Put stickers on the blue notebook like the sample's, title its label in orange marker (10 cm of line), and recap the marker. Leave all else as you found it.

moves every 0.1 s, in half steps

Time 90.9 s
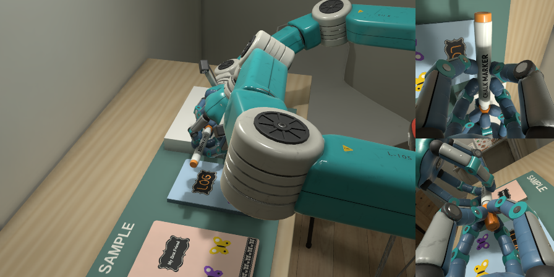C534 R502621440476501403473596508006t500495619i513500623m500515625r493500621e578596518 L497620424451586512424464446016t500514622i516500621m500484622r486500622e517571345

Rt499516488i459504457r535505466 Lt502471478i460499462m506540465r536499468
R502496492499500497500t499516489i459505457m499454440r535505466 Lt502471478i460499462m506540465r536499468
R503496495495500485500t499516489i459505457m499454440r535506467e498492496 Lt502471478i460499462m506540465r536499468
R503496499491500472500t499516490i459505457r535506467 Lt502471477i460499462m506540465r536499468
R503496502491500464500t499516490i459505457r535506467 Lt502471477i460499462m506540465r536499468
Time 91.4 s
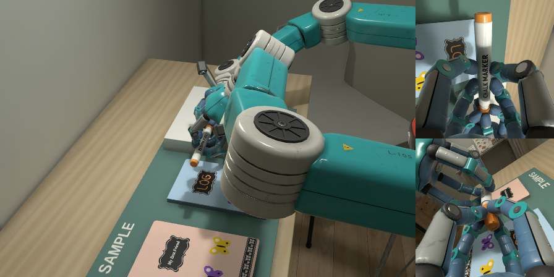C534 R502621441476500403483599504007t500495620i512500623m500515625r493500621e578595518 L497620424451586512424464446016t500514622i516500621m500484622r486500622e517571345

R504498505493500468500t499516490i459505457r535506467 Lt502471477i460499462m506540465r536499468
R501498503500500493500t499516489i459505456r535506466 Lt502471478i460499462m506540465r536499468
R497498498504500521500t499514491i460506460m500454444r533507470 Lt502471478i460499462m506540465r536499468
R499500497508500535500t499508495i465508469m500457455r527507478 Lt502471478i460499462m506540465r536499468
R504502498510500534500t499509495i463508467m500456452r529507476 Lt502471477i460499462m505540463r536499467
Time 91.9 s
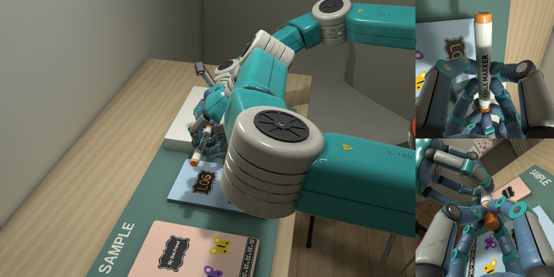C534 R502621441476500403486599504007t500495620i512500623m500515625r493500621e578596518 L497620424451586512424464446016t500514622i516500621m500484622r486500622e517571346

R506498497507500520500t499513492i460507461m500455446r533507471 Lt502471478i460499462m506540465r536499468
R507496495501500505500t499516489i458506455m500454440r535506466 Lt502471478i460499462m506540465r536499468
R505492496496500486500t499516489i458506455r535506466e496488500 Lt502471478i460499462m506540465r536499468
R499492497491500472500t499515489i458506455r535506466 Lt502471478i460499462m506540465r536499468
R498496499491500464500t499515490i458507455r535506466 Lt502471477i460499462m506540465r536499468
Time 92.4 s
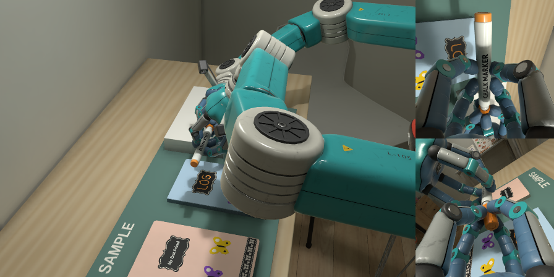C534 R502621441476500403483598505007t500494620i512500623m500515624r493500621e578595519 L498620424451586513423464447016t500514622i516500621m500484622r486500622e517572345

R501498498491500467500t499514491i459507455r535506466 Lt502471477i460499462m506540465r536499468
R502500497500500493500t499512493i460508459m500454444r533507470 Lt502471477i460499462m506540465r536499468
R501500494506498522500t499506497i464510468m500457455r528507478 Lt502471478i460499462m506540465r536499468
R499498490508498535500t499509495i462509463m500455449r531507473 Lt502471478i460499462m506540465r536499468
R500498488509500533500t499513492i459508457m500454443r534506468 Lt502471478i460499462m506540465r536499468
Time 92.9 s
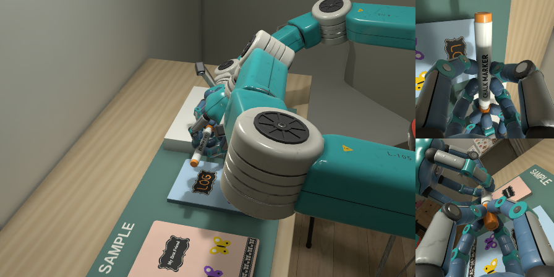C534 R502621440476500403482598505008t500494621i513500623m500514624r493500622e578596518 L497620424451586512424464446016t500514622i516500621m500484622r486500622e517571345

R502496489506500522500t499515490i458507454m500454440r535506466 Lt502471477i460499462m506540464r536499468
R502496492t499514491i458508455r535506466 Lt502471477i460499462m506540464r536499468
Rt499514491i458508455m500454441r535506466 Lt502471477i460499462m506540464r536499468
Ri458508455r535506467 Lt502471477i460499462m506540464r536499468
R501496494499500497500i458508455r535506467 Lt502471477i460499462m506540464r536499468
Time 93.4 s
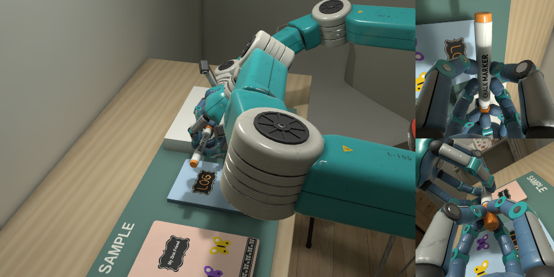C534 R502621440476501403473596507007t500494620i512500623m500514624r493500621e578597518 L497620424451586512424464446016t500514622i516500621m500484622r486500622e517571345

R502496497496500486500t499513492i458508455r535506467e496490495 Lt502471477i460499462m506540464r536499468
R503496499493500473500t499513492i458508455r535506467 Lt502471477i460499462m506540464r536499468
R503496502491500464500t499513492i458507454r535506466 Lt502471477i460499462m506540464r536499468
R505498503491500467500t499513492i458507454r535506466 Lt502471477i460499462m506540464r536499468
R506498501499500495500t499513492i458507454r535506466 Lt502471477i460499462m506540464r536499468
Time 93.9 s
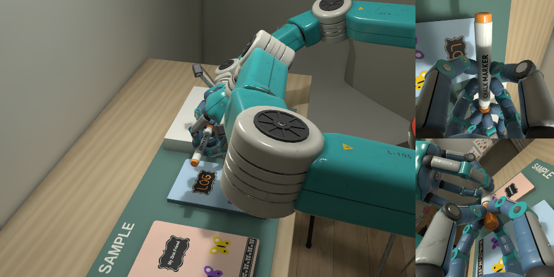C534 R502621441476501403497600501007t500494621i512500623m500514624r493500621e578594518 L498620424451586513423464447016t500514622i516500621m500484622r486500622e517571346

R506498497506500522500t499508496i462509463m500456450r530507475 Lt502471477i460499462m506540464r536499468
R502494497509498533500t499505497i464510467m500457455r527507478 Lt502471477i460499462m506540464r535499468
R499492497509498533500t499509495i461509462m500456449r531507473 Lt502471477i460499462m506540464r535499468
R495496497506500522500t500513492i458507455m500455443r534506468 Lt502471477i460499462m506540464r535499468
R494502499501500505500t500507497i462509464m501457453r529508477 Lt502471477i460499462m506540464r536499468
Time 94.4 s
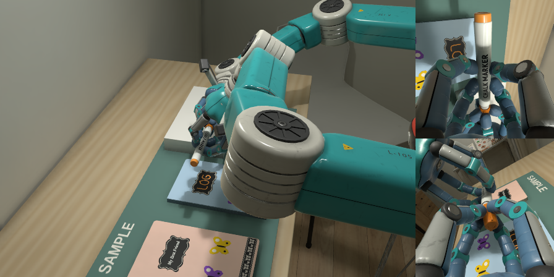C534 R502621441476501403473596507008t500493621i512500623m500514624r493500622e578596519 L497620424451586513424464446016t500514622i516500621m500484622r486500622e517571345

R498504499496500486500i464509468m501457456r528507478e494496494 Lt502471477i460499462m506540464r536499468
R504504498493500473500t500510494i461508462m501456449r531507473 Lt502471477i460499462m506540463r536499468
R504498500491502464500t500514491i459507455m500455444r534506468 Lt502471477i460499462m506540464r536499468
R505494503491502467500t500515490i458507453m500454441r535506466 Lt502471477i460499462m506540464r535499468
R503496499500500493500i458507454r535506466 Lt502471477i460499462m506540464r535499468
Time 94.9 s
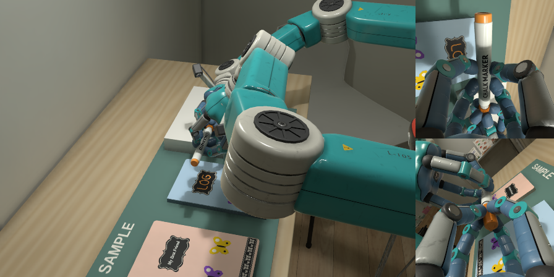C534 R502621441476500403496600501008t500494621i512500623m500514624r493500622e578594518 L498620424451586513423464447016t500514622i516500621m500484622r486500622e517571346

R500498496507500520500i458507454r535506466 Lt502471477i460499462m506540464r535499468
R501498491509500533500t500514491i458507454r535506466 Lt502471477i460499462m506540464r535499468
R502498489508498535500i458507454r535506467e497506494 Lt502471477i460499462m506540464r535499468
R501496491506498522500i458507454r535506467e495500493 Lt502471477i460499462m506540464r535499468
Ri458507454r535506467 Lt502471477i460499462m506540464r535499468
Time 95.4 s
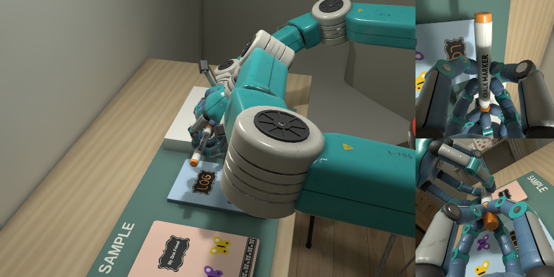C534 R502621440476501403473596508007t500494621i512500623m500514624r493500621e578595518 L497620424451586512424464446016t500514622i516500621m500484622r486500622e517571345

R501498494i458507454r535507467 Lt502471477i460499462m506540464r535499468
Rt500513492i458507454r535507467 Lt502471477i460499462m506540464r535499468
R502496492498500499500i458507454r535507467 Lt502471477i460499462m506540464r535499468
R502496489496500486500i458507454r535507467 Lt502471477i460499462m506540464r535499468
R501496487493500473500i458507454r535507467 Lt502471477i460499462m506540464r535499468
